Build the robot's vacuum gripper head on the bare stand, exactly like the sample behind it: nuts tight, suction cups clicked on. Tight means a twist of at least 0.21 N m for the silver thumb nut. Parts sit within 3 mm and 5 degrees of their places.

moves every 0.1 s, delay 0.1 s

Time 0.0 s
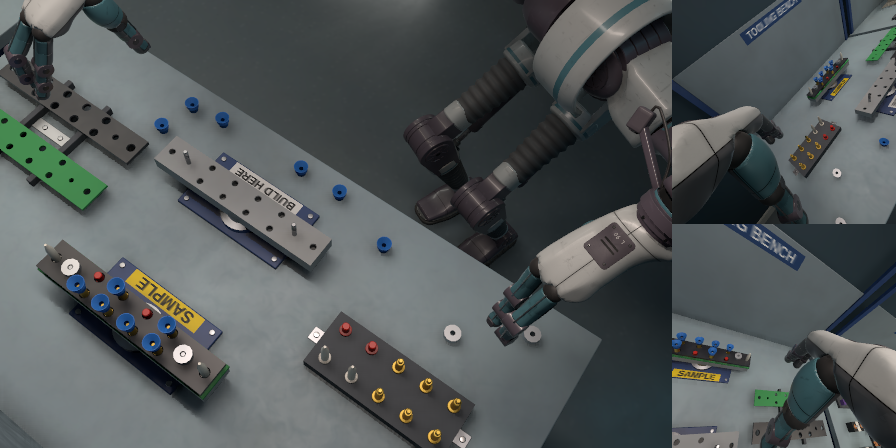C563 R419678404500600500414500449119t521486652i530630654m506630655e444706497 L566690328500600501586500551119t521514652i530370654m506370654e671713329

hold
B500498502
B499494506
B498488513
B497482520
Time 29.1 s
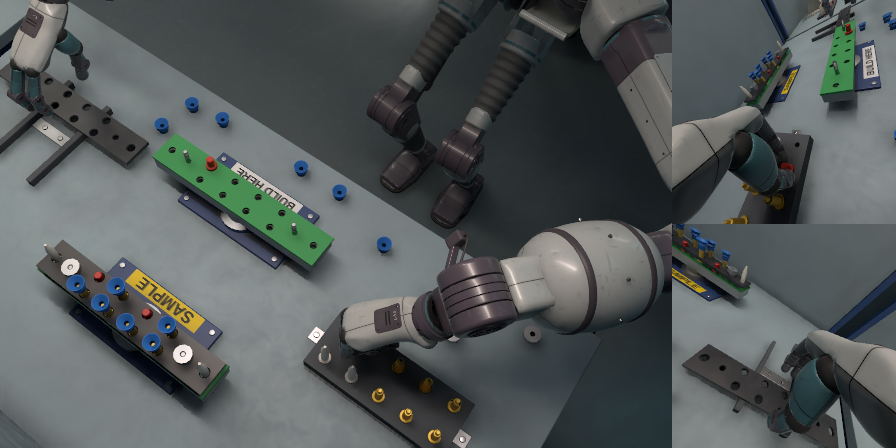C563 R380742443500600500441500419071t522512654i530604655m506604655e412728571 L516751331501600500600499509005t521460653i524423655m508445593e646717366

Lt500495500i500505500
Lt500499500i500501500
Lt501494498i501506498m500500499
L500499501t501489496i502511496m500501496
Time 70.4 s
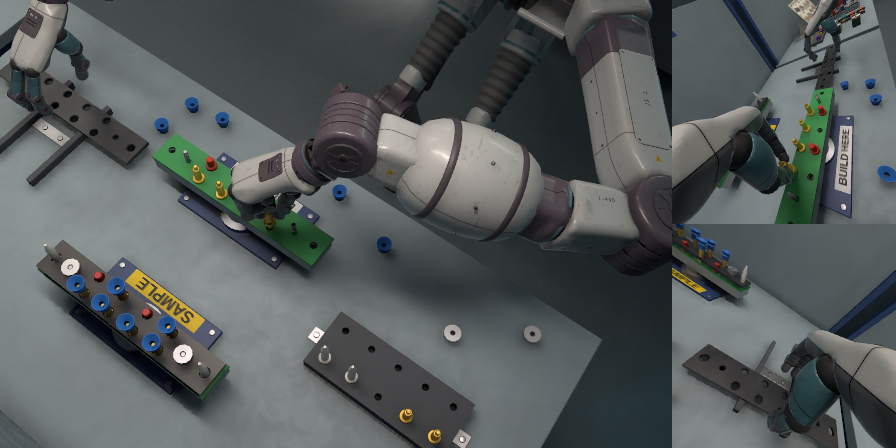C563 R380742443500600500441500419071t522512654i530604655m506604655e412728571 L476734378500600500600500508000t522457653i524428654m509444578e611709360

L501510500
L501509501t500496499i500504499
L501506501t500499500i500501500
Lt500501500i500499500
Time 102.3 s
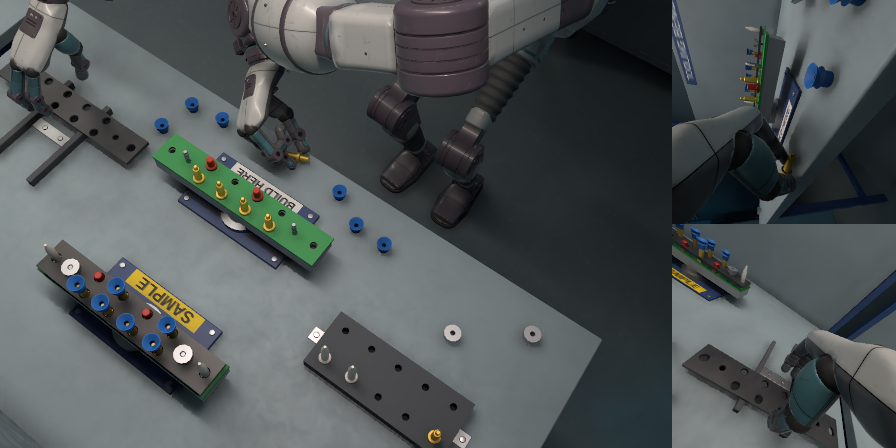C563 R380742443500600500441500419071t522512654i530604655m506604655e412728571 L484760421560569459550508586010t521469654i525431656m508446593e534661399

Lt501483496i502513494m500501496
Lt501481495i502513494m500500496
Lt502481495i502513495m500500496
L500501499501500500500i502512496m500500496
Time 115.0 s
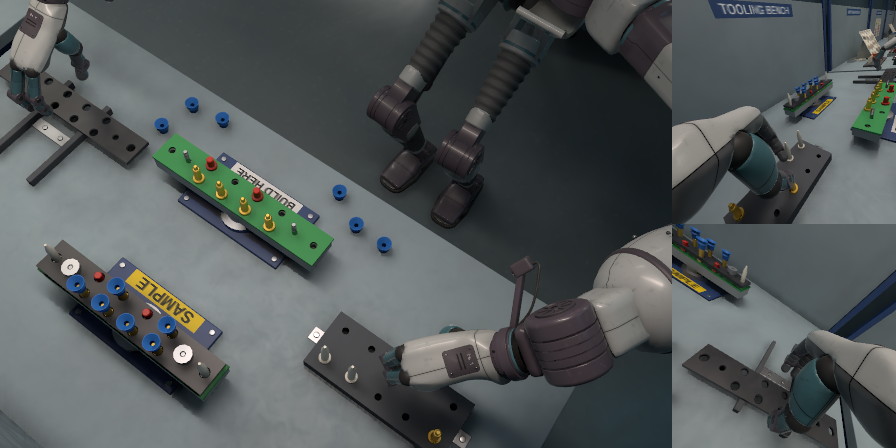C563 R380742443500600500441500419071t522512654i530604655m506604655e412728571 L527736322475593525592515536008t522463653i524423655m508446592e663702372

L497499503487511490500
L497500503487511490500e487489495
L498501503488510490500
L499500503490508492500
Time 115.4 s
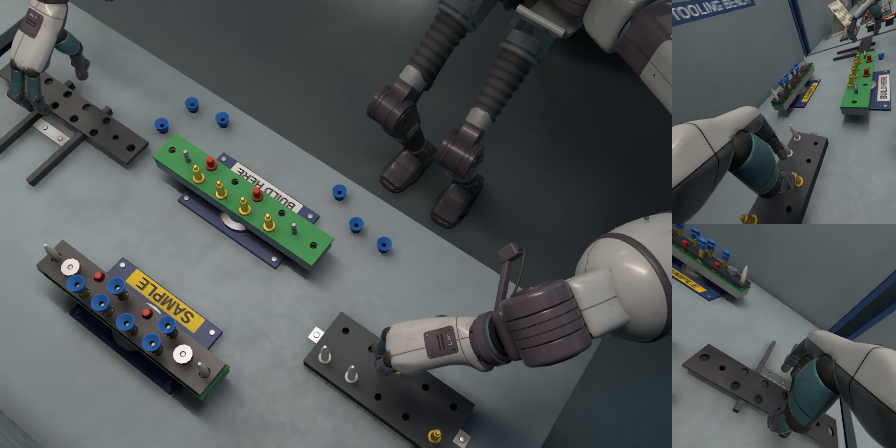C563 R380742443500600500441500419071t522512654i530604655m506604655e412728571 L526736322491599510598507518012t521465654i523419655m508446593e658698370

L499502502493506494500
L499503501495504496500
L499502500497503497500
hold
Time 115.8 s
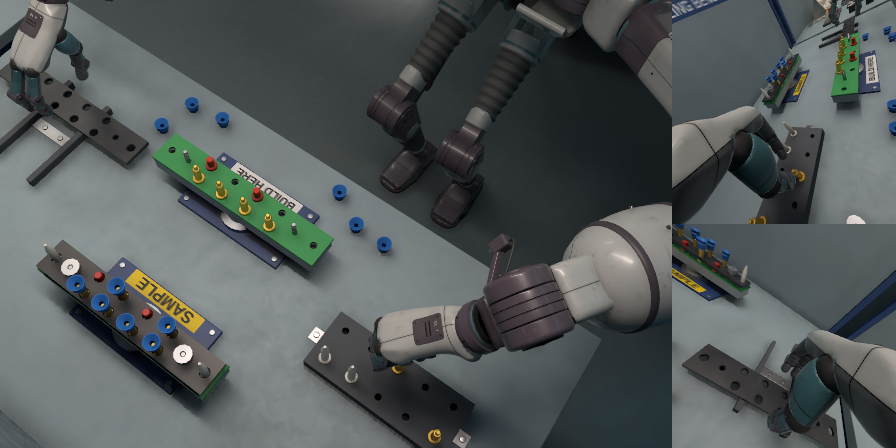C563 R380742443500600500441500419071t522512654i530604655m506604655e412728571 L527737323499600500600500510012t521465654i523419655m508446593e655696369

hold
hold
L500505500
L500512500500499501500
L500521500
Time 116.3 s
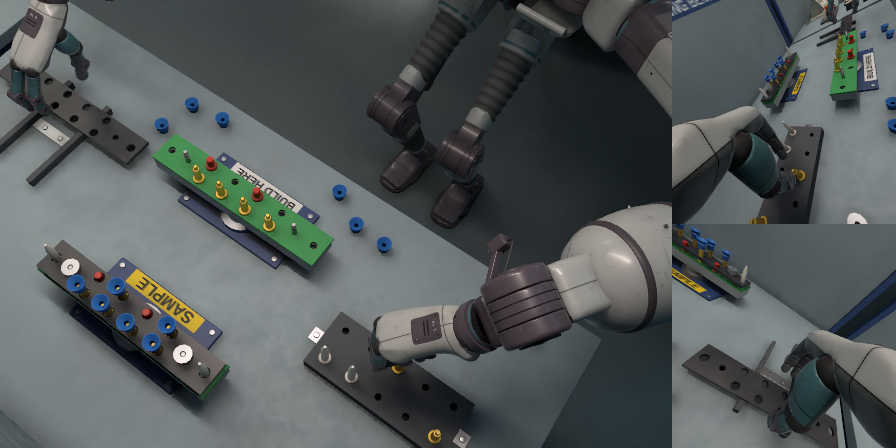C563 R380742443500600500441500419071t522512654i530604655m506604655e412728571 L526738323500600500600500509012t521465654i523419655m508446593e654696369

L500525500t500496500i500503500
L500522500t500493500i501506500e501504500
L500515500
L500507500500501500500t500494500i501506500
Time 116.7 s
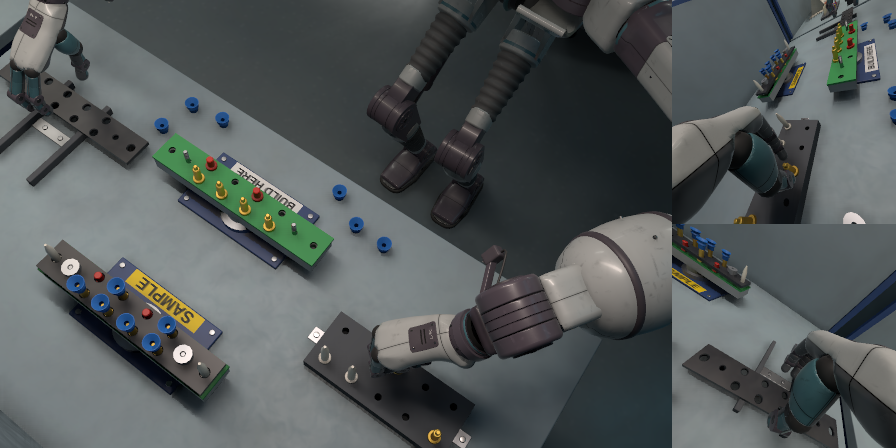C563 R380742443500600500441500419071t522512654i530604655m506604655e412728571 L526747323500600500600500510008t522462654i523421655m508446593e655699369

Lt500495500i501506500
Lt500495500i501506500
Lt500498499i500502499
Lt500493497i501507497m500500498
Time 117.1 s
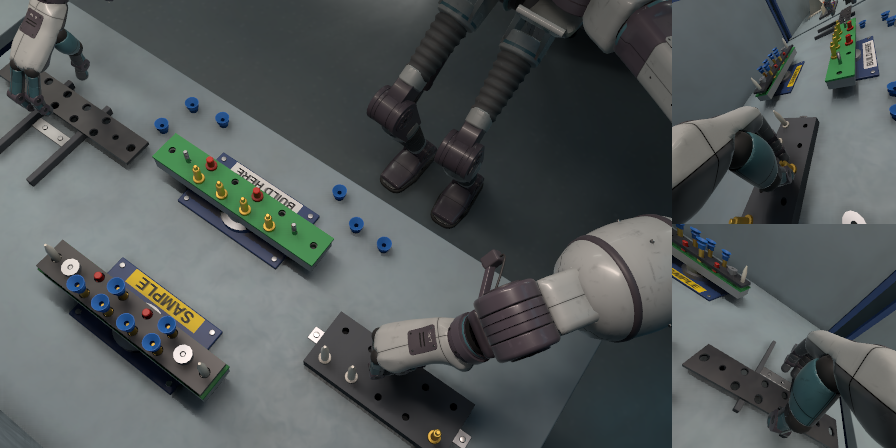C563 R380742443500600500441500419071t522512654i530604655m506604655e412728571 L526749323500600500600500509000t522457654i524427656m508446593e655699369

Lt501487495i502512495m500501496
L500499500t501484495i502515495
L500493501m500500496
L498486502m500500496
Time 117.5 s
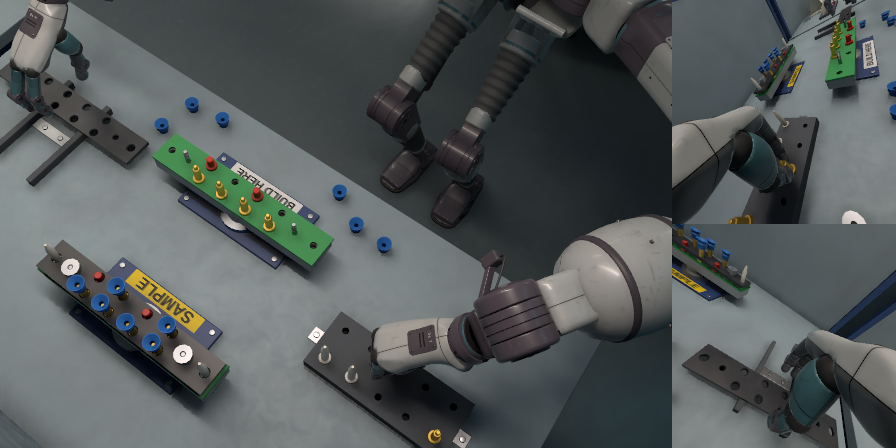C563 R380742443500600500441500419071t522512654i530604655m506604655e412728571 L526749323500600500600500509000t521455653i524428655m509446590e655699369

L493476508t502486495m500500496
L487470516m500500496
L478472526e489485497
L471479534m500500496e486485496
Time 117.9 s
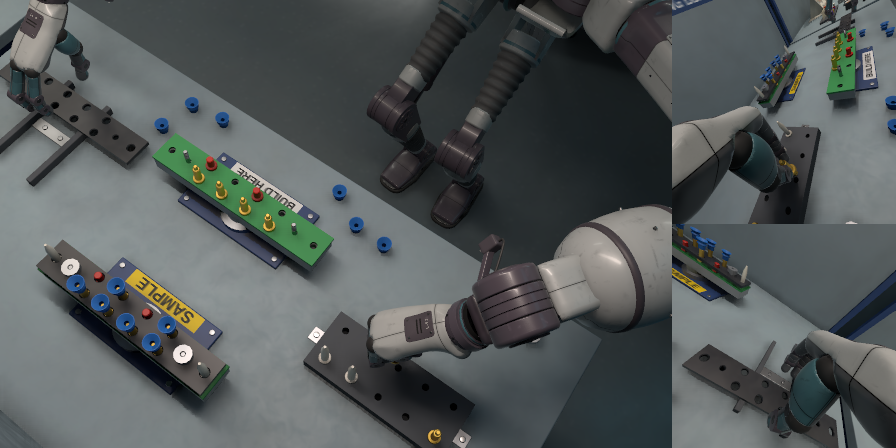C563 R380742443500600500441500419071t522512654i530604655m506604655e412728571 L524740326499600500600501509000t521455653i524428655m509446585e654697368

L466482539e482487495
L466484540500500500500m500500496e481489495
L465483539e478487495
L466483540e475486495
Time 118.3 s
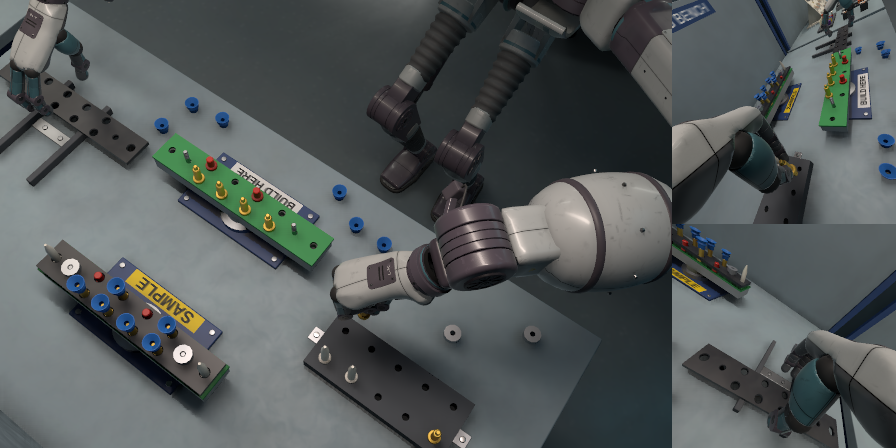C563 R380742443500600500441500419071t522512654i530604655m506604655e412728571 L511732341500600500600500509000t521455653i524428655m509446581e646691366

L466484541t503486496m500498498e473487495
L465483540500500501500e473486496
L465484540e471484497
L465484540
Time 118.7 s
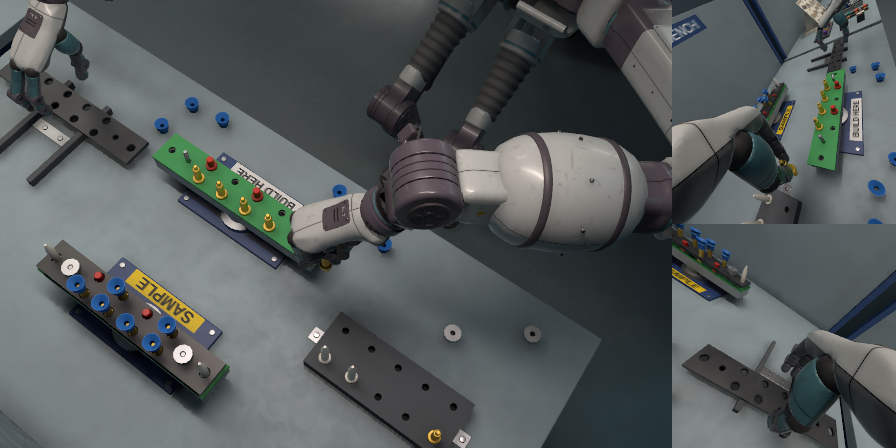C563 R380742443500600500441500419071t522512654i530604655m506604655e412728571 L496725358500600500600500509000t521455653i524428655m509444579e635685364

L465485541
L465488541e465486499
L465493542e464483501
L465498542
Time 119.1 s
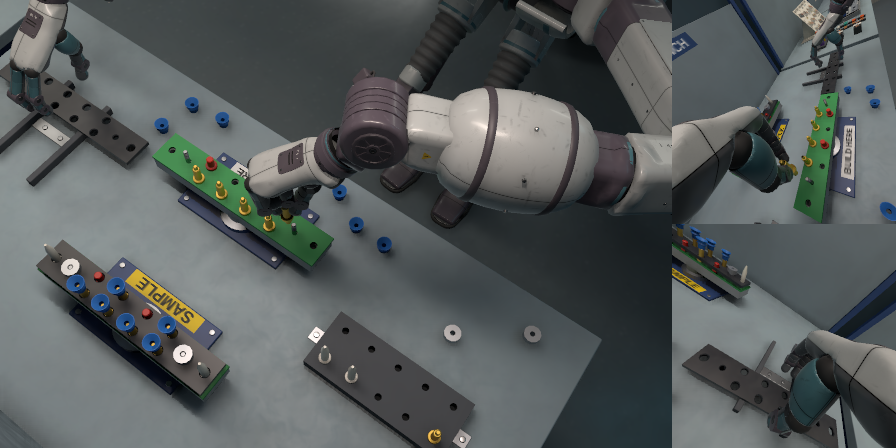C563 R380742443500600500441500419071t522512654i530604655m506604655e412728571 L482719375500600500600500509000t521455653i524428655m509444578e621679364

L465507541
L466516538e462496502
L472523532500499501500
L479526525
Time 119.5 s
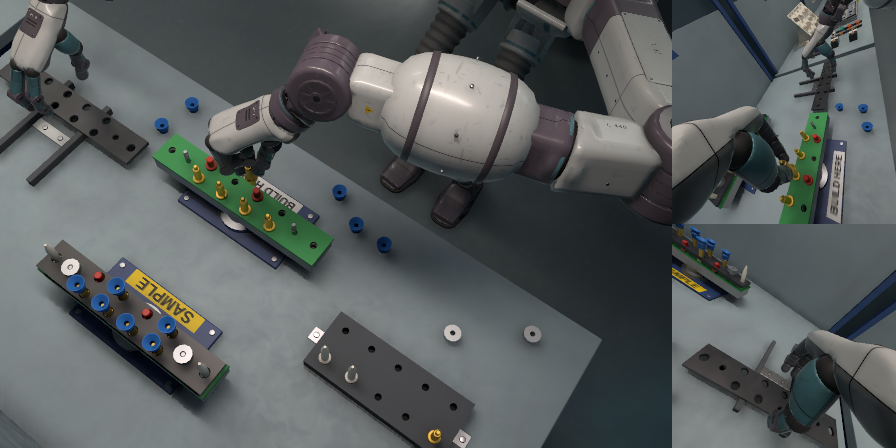C563 R380742443500600500441500419071t522512654i530604655m506604655e412728571 L467722392500600500600500509000t521455653i524428655m509444578e604675364

L488524515
L494517507
L498509502
hold
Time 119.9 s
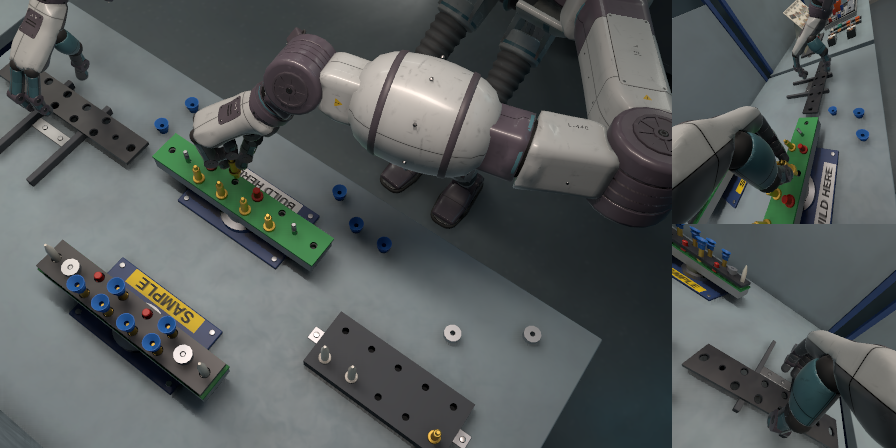C563 R380742443500600500441500419071t522512654i530604655m506604655e412728571 L461731400500600500600500510000t521455653i524428655m509444578e597677364

hold
hold
hold
L499501500
L498503500
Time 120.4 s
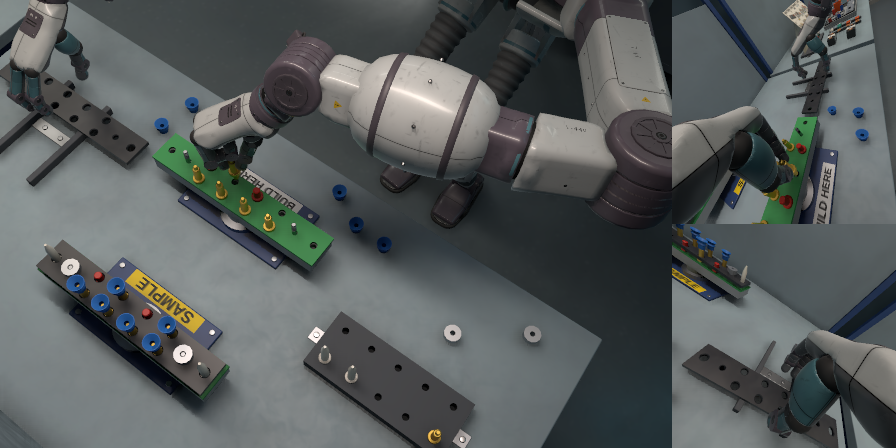C563 R380742443500600500441500419071t522512654i530604655m506604655e412728571 L461732400499600500600501510000t521455653i524428655m509444578e596678364

L497506498
L497509497
L498510498e498502500
L500509500
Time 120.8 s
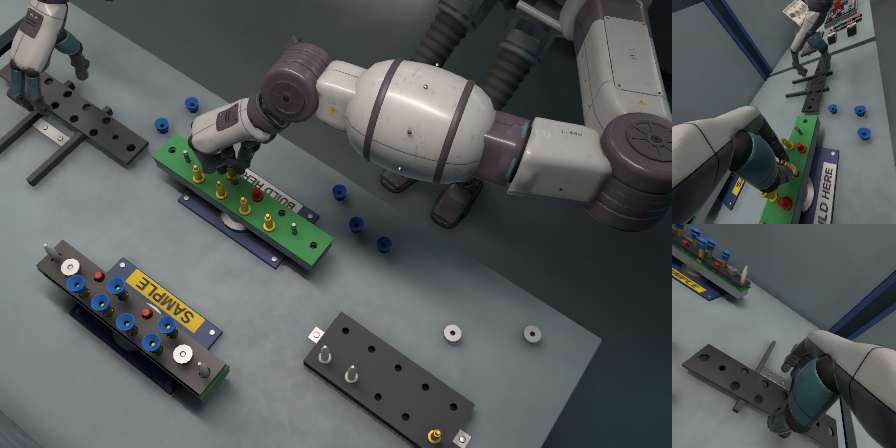C563 R380742443500600500441500419071t522512654i530604655m506604655e412728571 L460735399499600500600501510000t521455653i524428655m509444578e596679364

hold
L501501501
hold
hold
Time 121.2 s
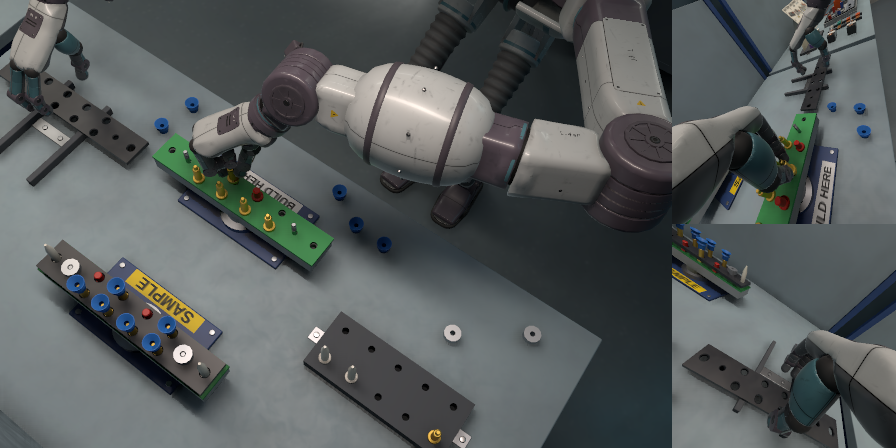C563 R380742443500600500441500419071t522512654i530604655m506604655e412728571 L460736399499600500600501510000t521455653i524428655m509444578e596680364

L499504500
L500508500t502489497i502511496
L500507500t501496499i501504499
L500502500499501500500t500501500i500499500
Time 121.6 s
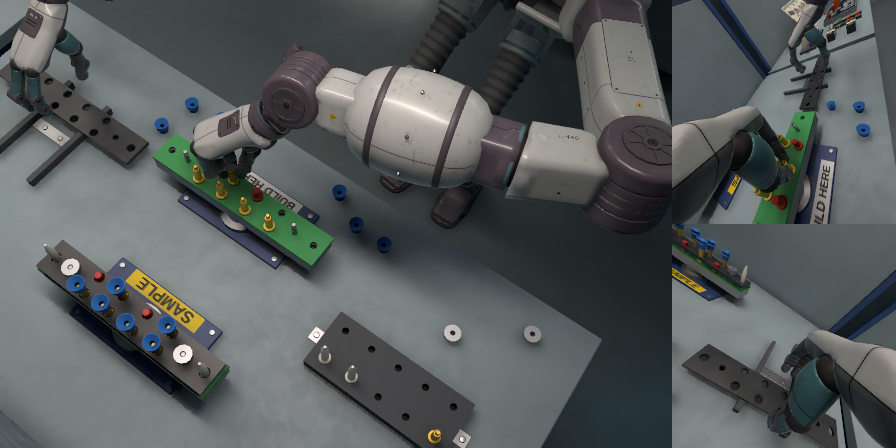C563 R380742443500600500441500419071t522512654i530604655m506604655e412728571 L460738399499600500600501510000t521455653i524428655m509444578e595680364

hold
L499501500500500500500t500501500
Li499499500
Lt500502500i499497500
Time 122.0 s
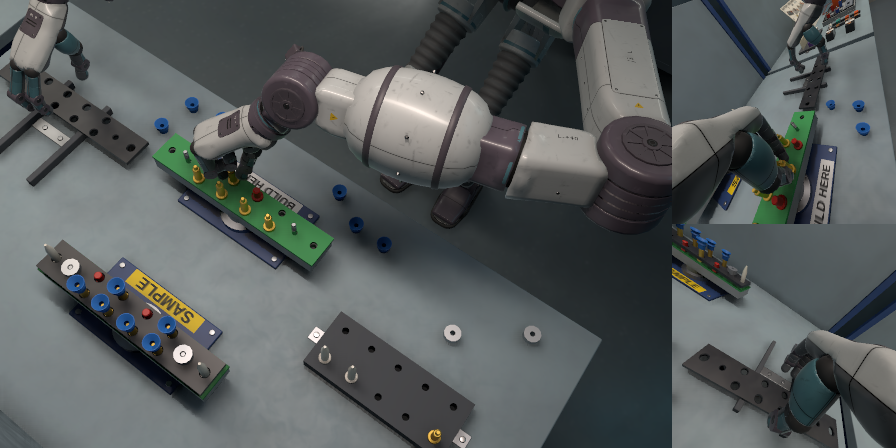C563 R380742443500600500441500419071t522512654i530604655m506604655e412728571 L460739399499600500600501509002t521457653i524427655m509444578e595681364

Lt501507500i499492500m500502503
Lt500509500m500500505
Lt500506500m500501510
Li500499500m500499506
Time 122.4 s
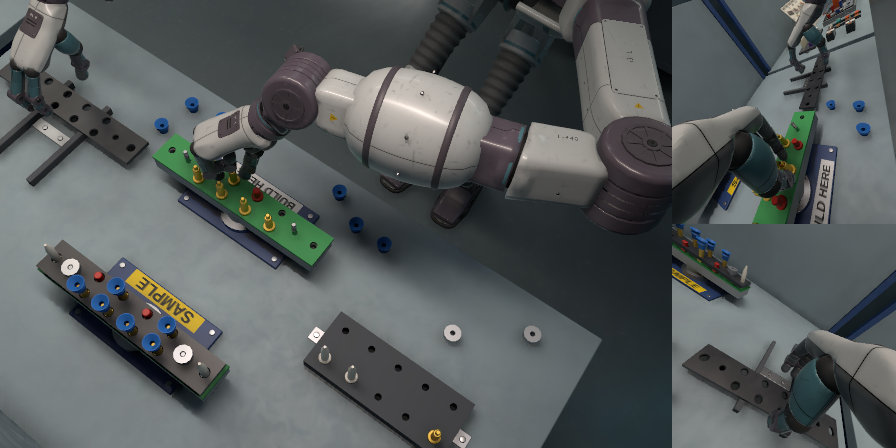C563 R380742443500600500441500419071t522512654i530604655m506604655e412728571 L460739399499600500600501509012t521464653i523419655m509445582e595681364

L500496500m500500504
L500489500m500500503
L503479497m500500503
L507470492e510486502
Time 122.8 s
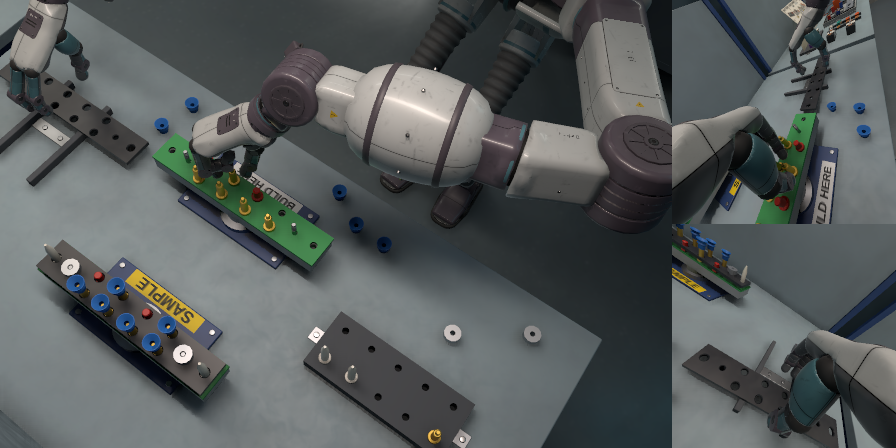C563 R380742443500600500441500419071t522512654i530604655m506604655e412728571 L460736399499600500600501509013t521465653i523419655m509445588e595680364

L515472482m500500503e518488501
L523482471e528498498
L529494461e535508496
L533499456m500501501e538509497
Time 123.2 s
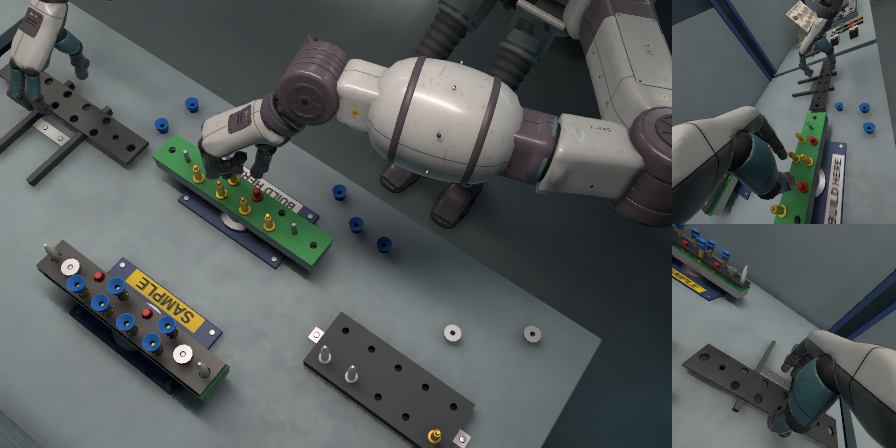C563 R380742444500600500441500419071t522512654i530604655m506604655e412728571 L467726391499600499600501509013t521465653i523419655m509445592e603677364

L534501455500500499500e538510498
L534502456500500499500e536511499
L534503456e535512500
L535504455e534513501
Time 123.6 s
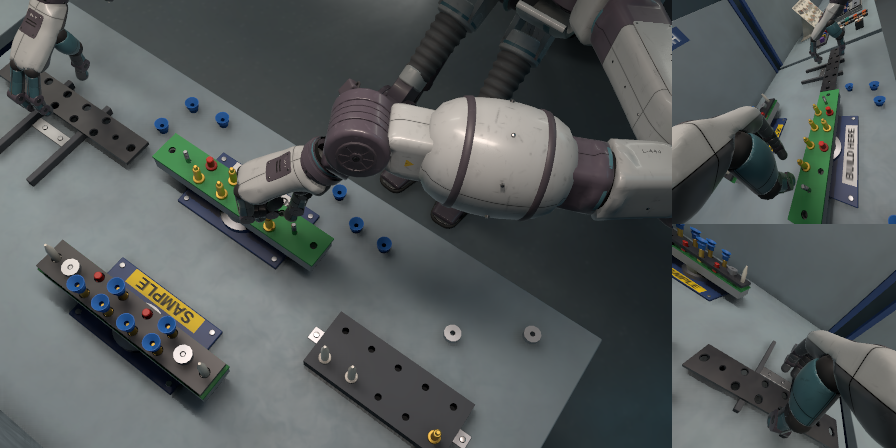C563 R380742443500600500441500419071t522512654i530604655m506604655e412728571 L481727372499600500600501509013t521465653i523419655m509446592e619681363

L535506455e531512502
L534506456e529510503
L534505456500500499500e525510503
L534505456e523511503
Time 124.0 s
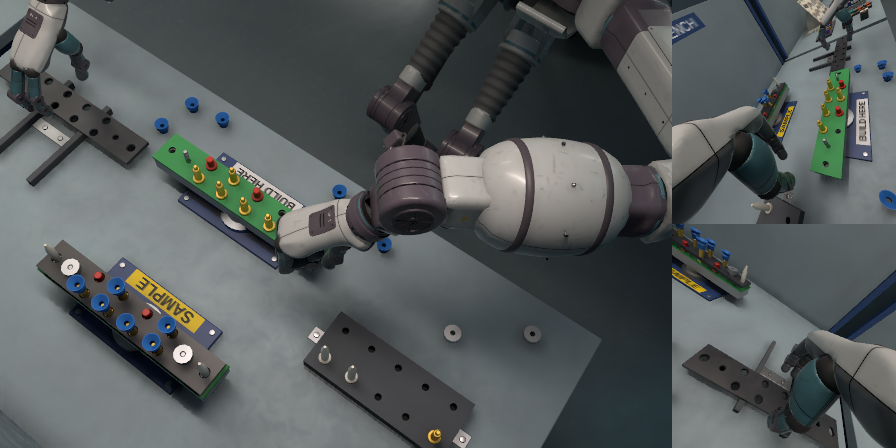C563 R380742443500600500441500419071t522512654i530604655m506604655e412728571 L495729353499600499600501509013t521465653i523419655m509446592e633686364

L534505455e521508504
L534505455e520508504
L534505456e519508504
L534505456e514508503
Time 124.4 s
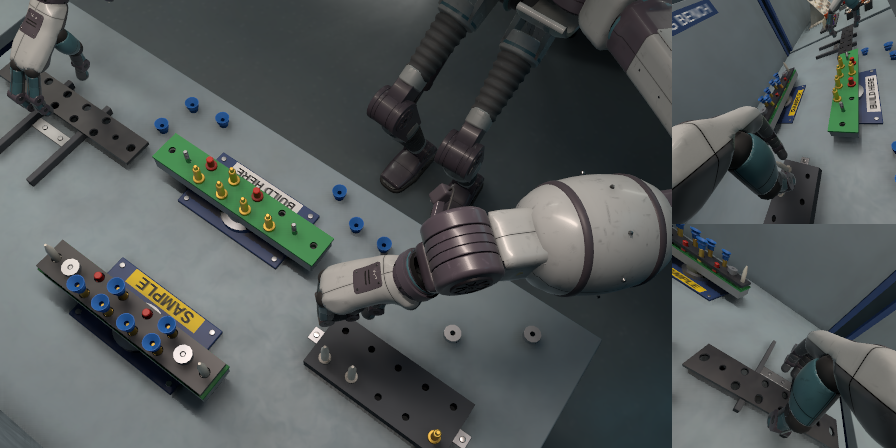C563 R380742443500600500441500419071t522512654i530604655m506604655e412728571 L510731334500600500600500509013t521465653i523419655m509446592e643690365

L534505456e513507503
L534507456500500499500e509508502
L534508456e508507502
L533508457e505504501
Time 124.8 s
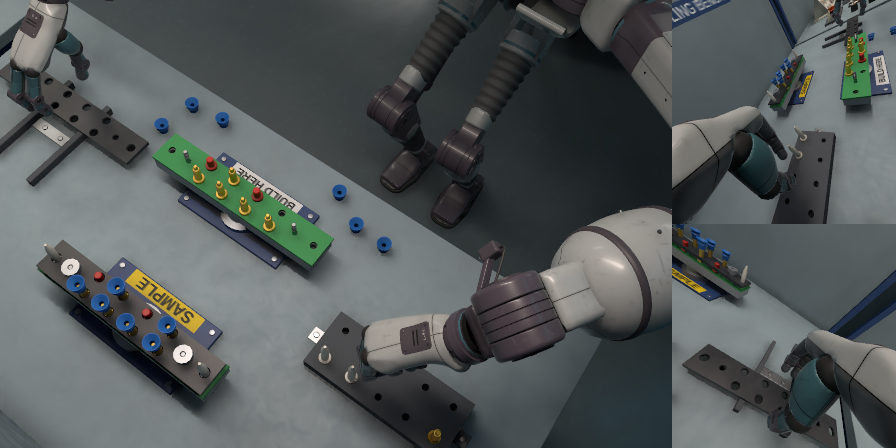C563 R380742443500600500441500419071t522512654i530604655m506604655e412728571 L524733316500600500600500509013t521465653i523419655m509446592e648694367

L530508462
L524506468500500500500
L518506476
L513505483
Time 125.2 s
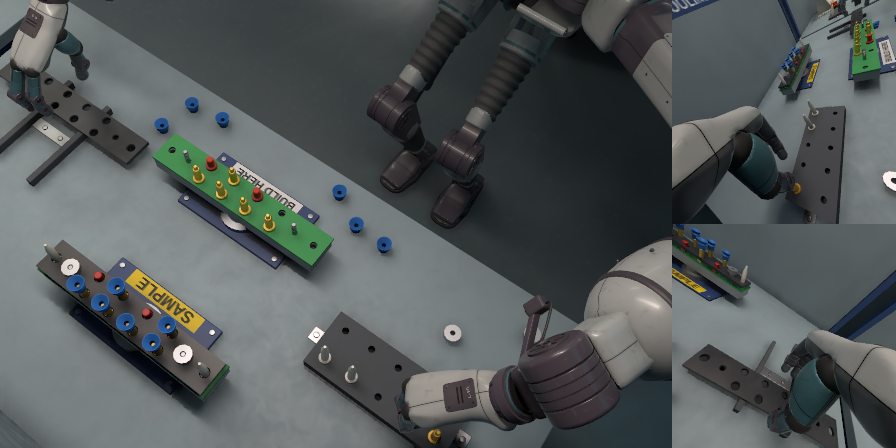C563 R380742443500600500441500419071t522512654i530604655m506604655e412727571 L536736300499600500600501509013t521465653i523419655m509446592e650696367

L508503490
hold
L500501499
hold
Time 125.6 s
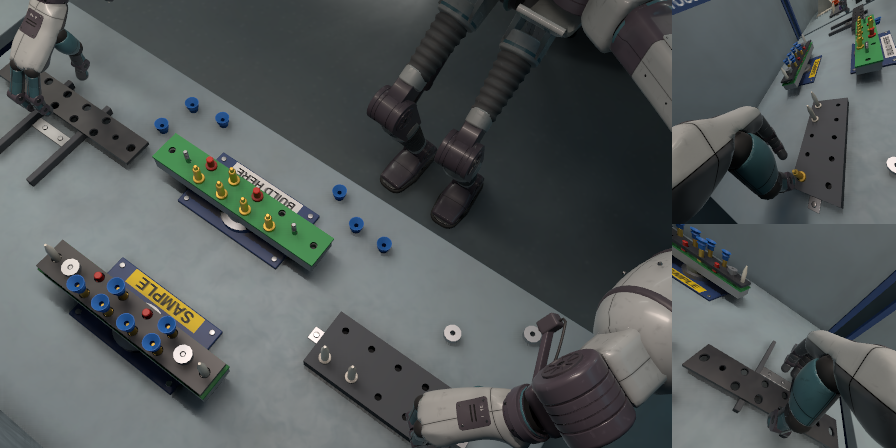C563 R380742443500600500441500419071t522512654i530604655m506604655e412727571 L538737297500600500600500509013t521465653i523419655m509446592e650697367

hold
hold
hold
L500505501
L501511501
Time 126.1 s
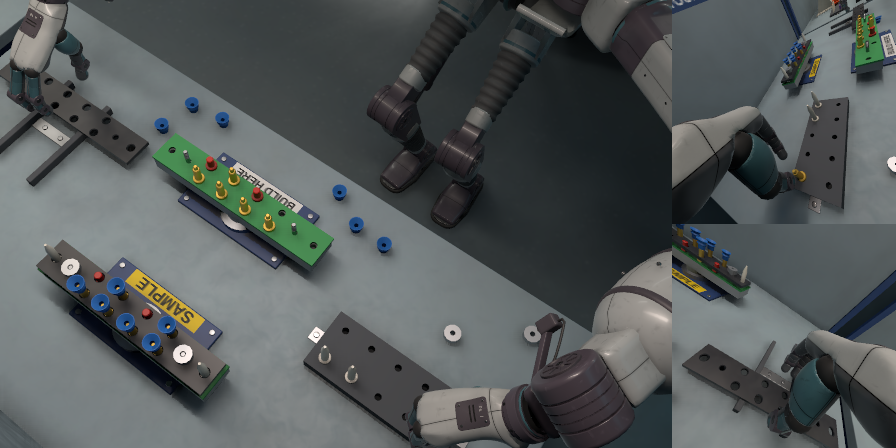C563 R380742443500600500441500419071t522512654i530604655m506604655e412727571 L538738297500600499600500509013t521465653i523419655m509446592e650697367

L501520501e501504499
L501525500t500498500i500502500e501505499
L500522500t500495500i500505500e502506500
L500515500500500500500t500495500e501504500
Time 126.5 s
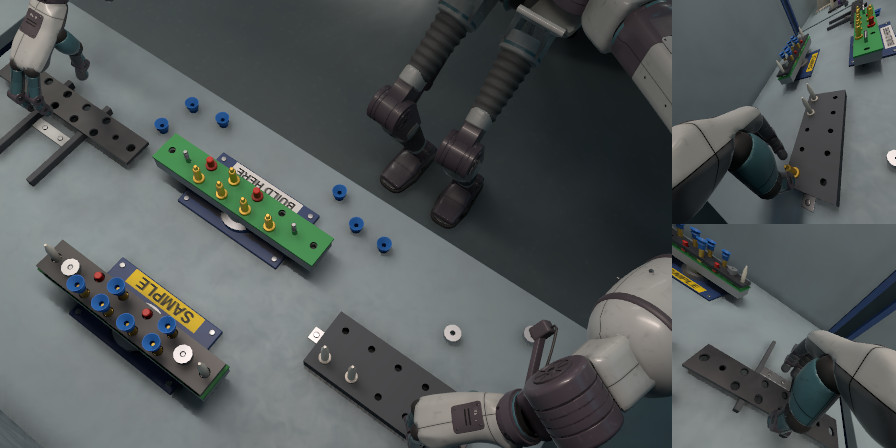C563 R380742443500600500441500419071t522512654i530604655m506604655e412728571 L538746297500600500600500509011t521464653i523420655m509446592e651699367

L500507500500501500500t500495500i501506500
Lt500495500i501506500
Lt500496500i501505500
Lt500495500i501506500
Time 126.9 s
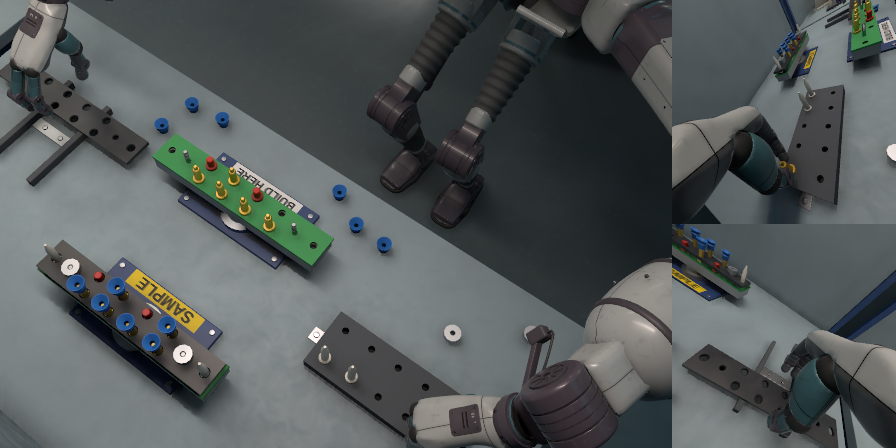C563 R380742443500600500441500419071t522512654i530604655m506604655e412728571 L538749297500600500600500508002t521458653i524427655m509446592e651700367

Lt500498499i500503499
Lt501492497i501508497m500500498
L500499500t501487495i502513494m500501496
L500493501t502485495i503515495
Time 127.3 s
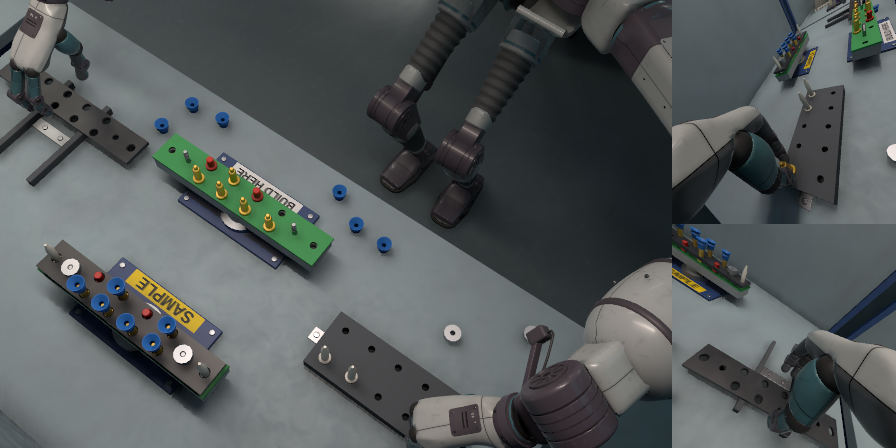C563 R380742443500600500441500419071t522512654i530604655m506604655e412728571 L538749297500600500600500508000t521457653i524429655m509446591e651700367

L499485503m500500496
L493475511m500500496
L487470520m500500496
L479475532m500500496
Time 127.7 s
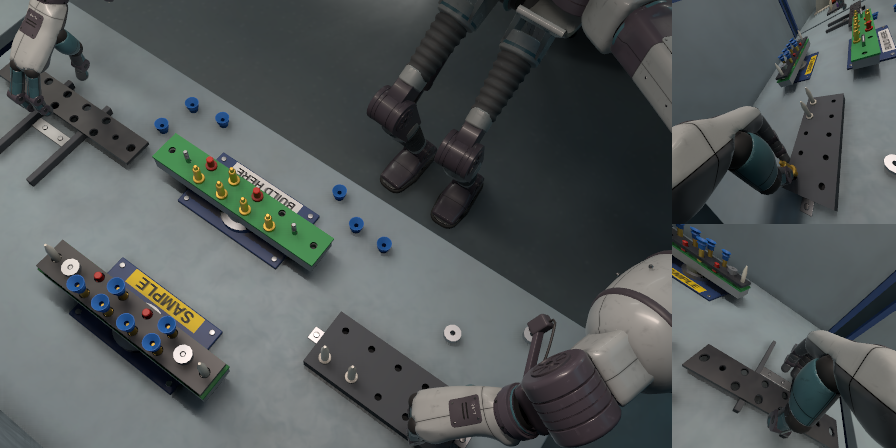C563 R380742443500600500441500419071t522512654i530604655m506604655e412728571 L537742300500600500600500508000t521456653i525430655m509446586e651699367

L473483541e499490500
L470488545m500500496e498490500
L469488547e497492500
L469488547e495491499
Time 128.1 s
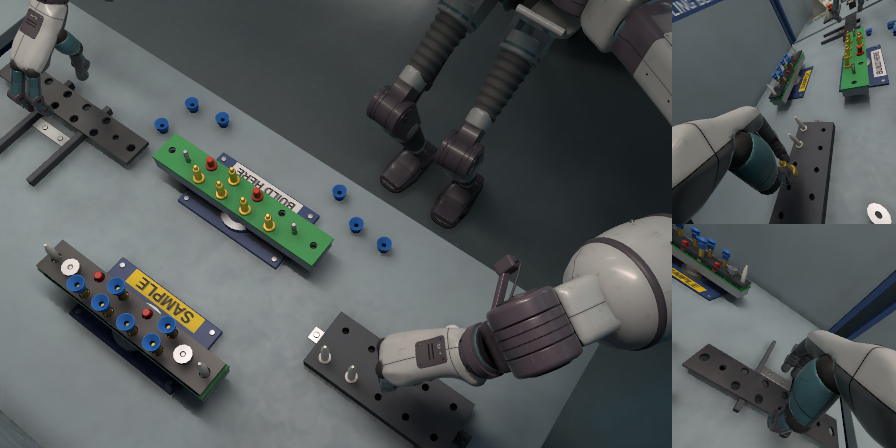C563 R380743443500600500441500419071t522512654i530604655m506604655e412728571 L526734317500600499600500508000t521456653i525430655m509446582e651695367

L469488548m500499498e491490498
L469488548e488492497
L468489548e487492497
L469488547t503486496m500498499e484488497
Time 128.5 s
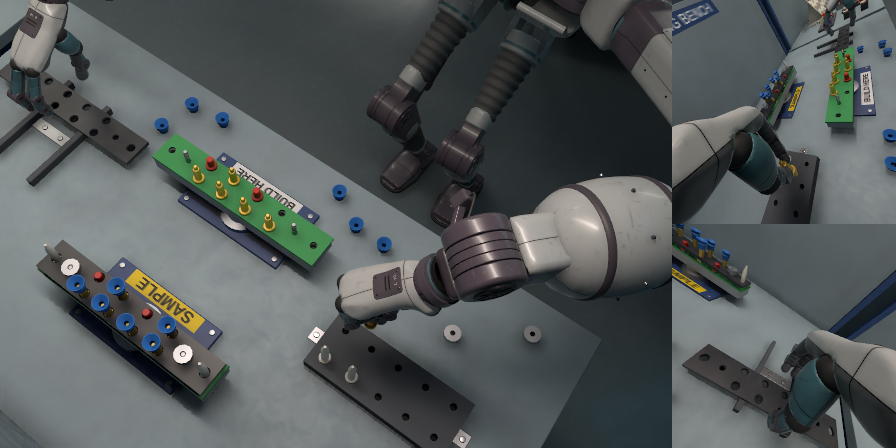C563 R380742443500600500441500419071t522512654i530604655m506604655e412728571 L513729337501600500600499508000t521456653i525430655m509446579e647691367

L469488547e482486497
L469488547
L468488548500499501500
L468490548e473486497
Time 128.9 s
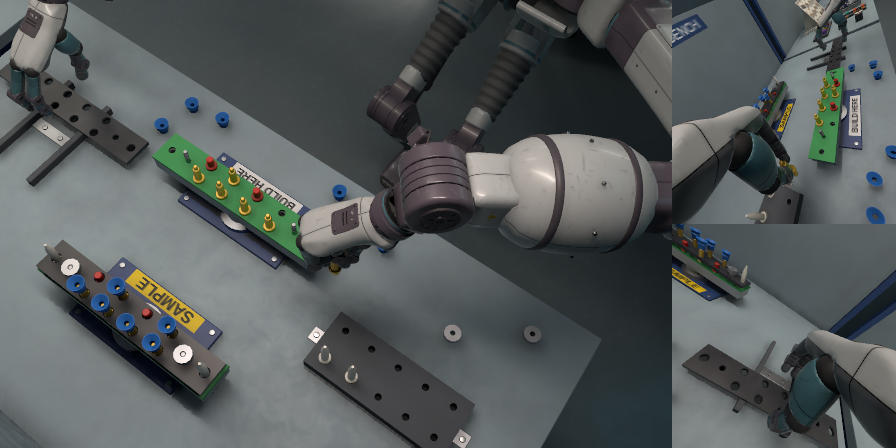C563 R380742443500600500441500419071t522512654i530604655m506604655e412728571 L500724357501600500600499508000t521456653i525430655m509444579e639686365

L469491547e472484498
L470494546e470487498
L472499543e471491498
L477512535e477496498
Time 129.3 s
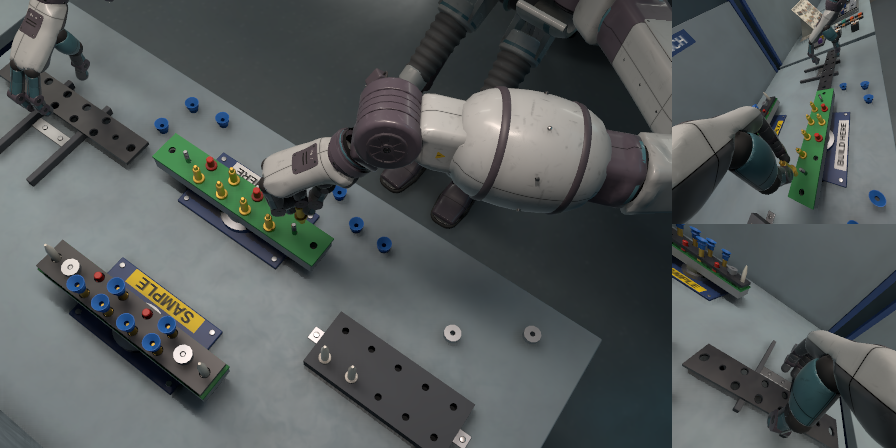C563 R380742443500600500441500419071t522512654i530604655m506604655e412728571 L487722377501600500600499509000t521456653i525430655m509444579e627680364

L484523525
L492526513
L497520503
L500511500
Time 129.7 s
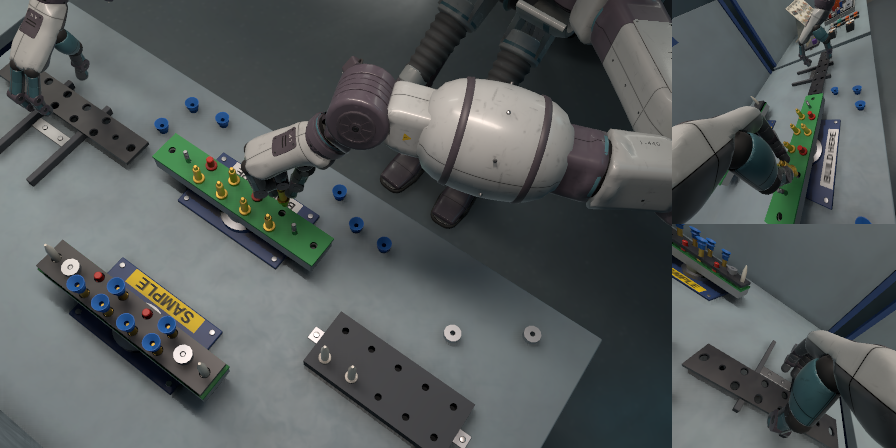C563 R380742443500600500441500419071t522512654i530604655m506604655e412728571 L481730386501600500600499509000t521456653i525430655m509444579e619680363

hold
hold
hold
hold
hold
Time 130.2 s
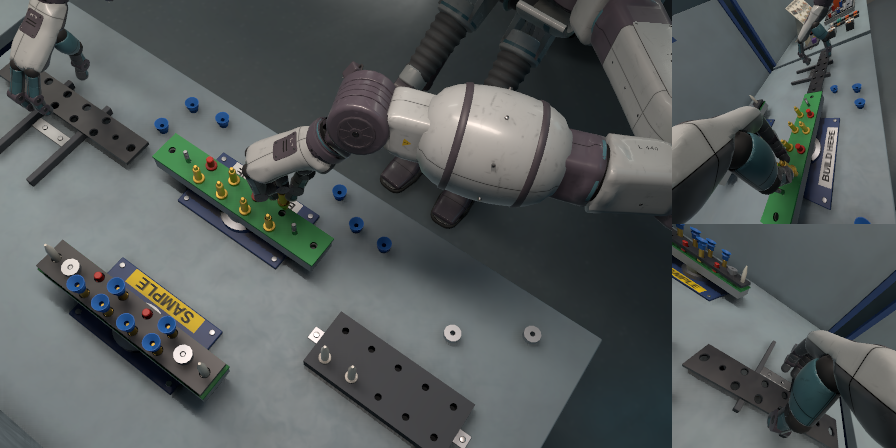C563 R380742443500600500441500419071t522512654i530604655m506604655e412728571 L481732386500600500600500509000t521456653i525430655m509444579e619682363

L498501499
L496503498
L495506497t504487496
L496509497
L498510498
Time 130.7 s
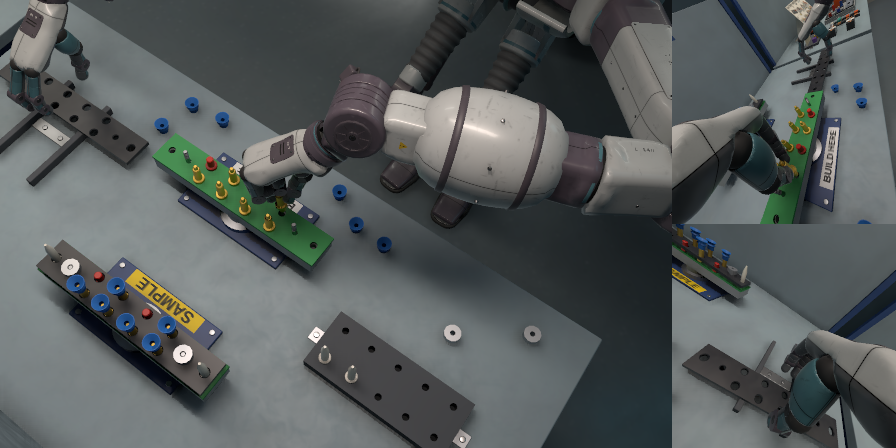C563 R380742443500600500441500419071t522512654i530604655m506604655e412728571 L480733385500600500600500509000t522456653i525430655m509444579e618683362

L500508500
L500504501e502499500
hold
L500500500
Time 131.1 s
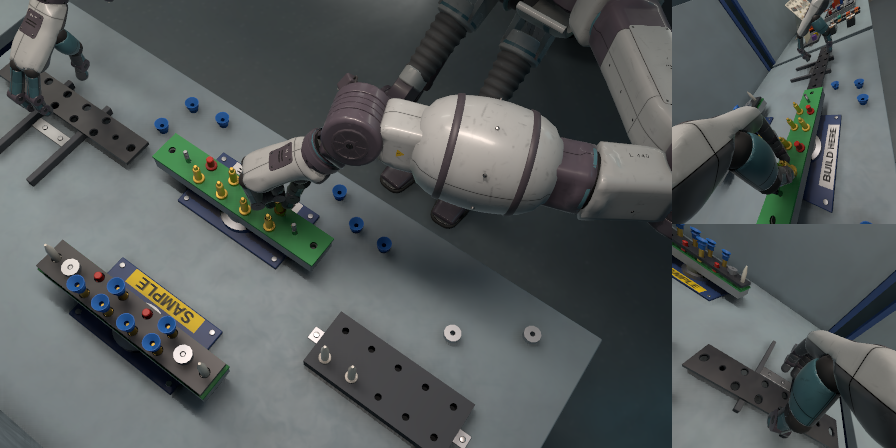C563 R380742443500600500441500419071t522512654i530604655m506604655e412728571 L479736385500600500600500509000t522456653i525430655m509444579e618684362

hold
hold
hold
L500504500
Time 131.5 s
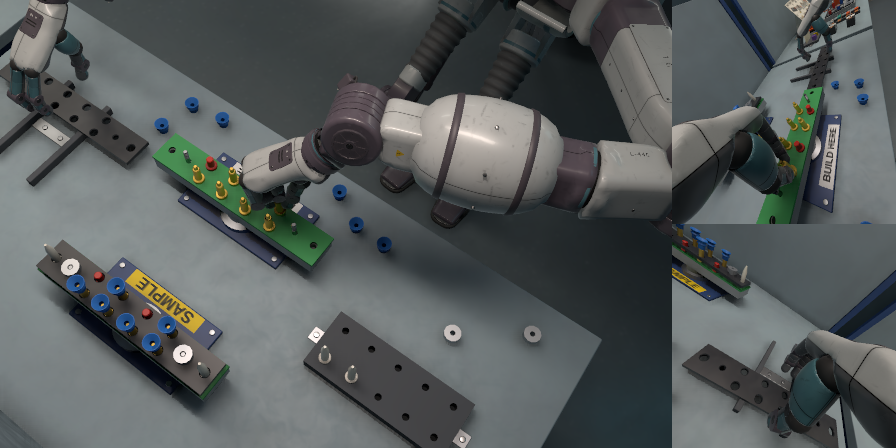C563 R380742443500600500441500419071t522512654i530604655m506604655e412728571 L479736385500600500600500509000t522456653i525430655m509444579e618684362

L500507500t503490497i501511496
L500507500t501497499i500504499
L500503500500501500500t500501500i500499500
hold
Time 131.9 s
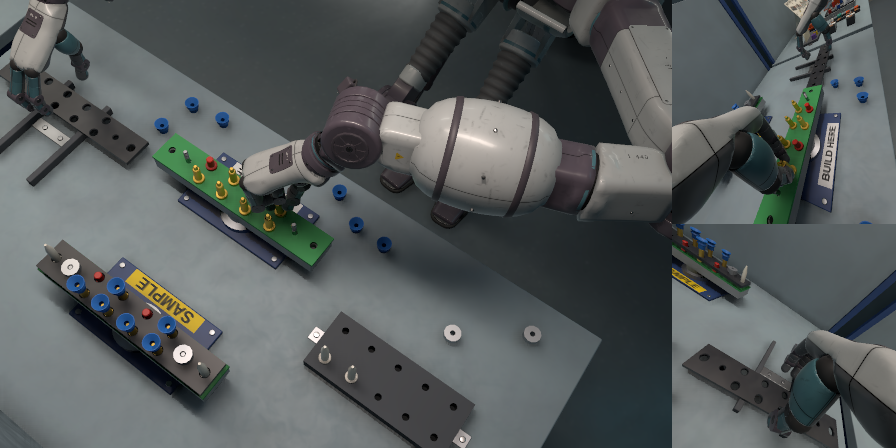C563 R380742443500600500441500419071t522512654i530604655m506604655e412728571 L479738385500600500600500509000t523457653i525430655m509444579e618685362

L500501500500500500500i500499500
Lt500501500i500499500
Lt500503500i500497500
Lt500507500i499491499m500501504
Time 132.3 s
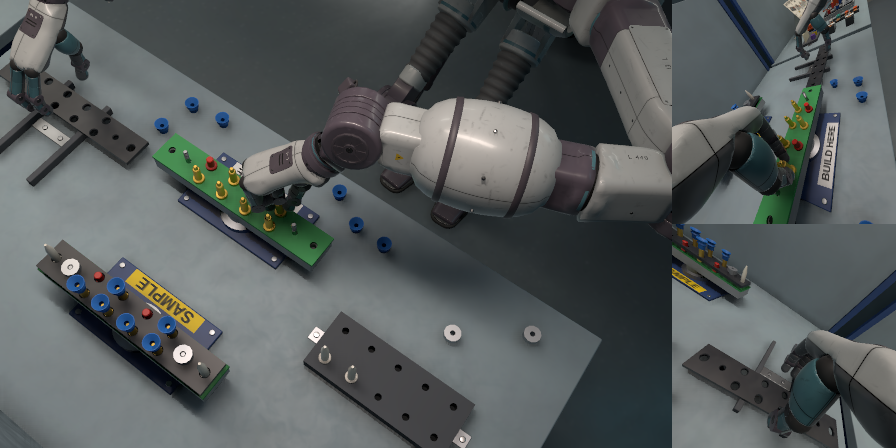C563 R380742443500600500441500419071t522512654i530604655m506604655e412728571 L479738385500600500600500508003t522458653i525428655m509444579e618685362

Lt499508500m500502509
Lt499505500i498494500m500502509
L500499500m500501509
L500494500t500499500m500500506
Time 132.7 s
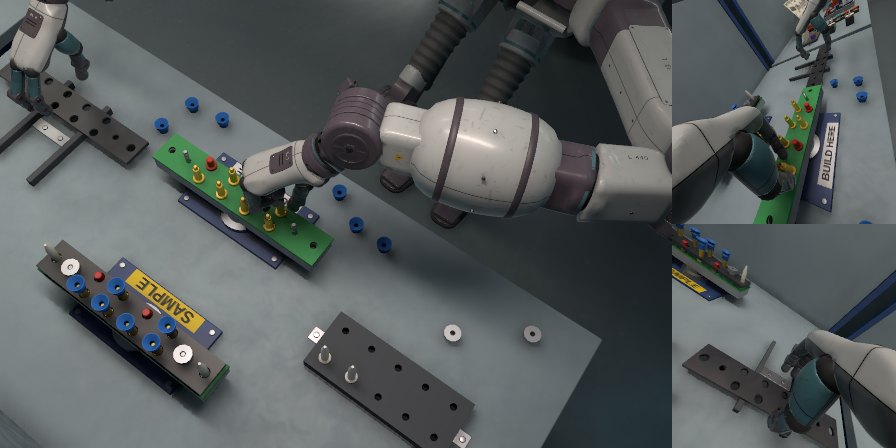C563 R380742443500600500441500419071t522512654i530604655m506604655e412728571 L479738385500600500600500508013t522466653i524419654m509446586e618685362

L500487500m500500503
L501476497m500499502e502489502
L503470491e503487503
L507475479e509493502
